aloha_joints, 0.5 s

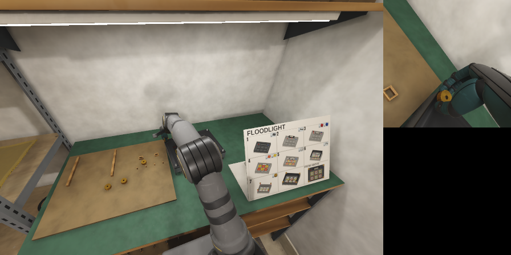R joints -19 34 -17 81 20 31 -14, 625 85 75, -1 0 -100, 99 14 -1, 18, tips 11 23 104, 19 51 105, 3 56 106. Torso joints 494. Base. Camera 22 133 619, 75 -25 -62, -31 -95 0
[-0.332, 0.586, -0.300, 1.416, 0.340, 0.539, -0.243, 0.22, 0.011, 0.023, 0.104, 0.019, 0.051, 0.105, 0.003, 0.056, 0.106, 0.494, 0.000, 0.000, 0.000]

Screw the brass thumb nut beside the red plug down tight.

[-0.722, 0.728, -0.749, 1.353, 0.147, 0.667, 0.565, 0.00, 0.015, 0.047, 0.096, 0.017, 0.038, 0.100, 0.004, 0.043, 0.100, 0.494, 0.000, 0.000, 0.000]
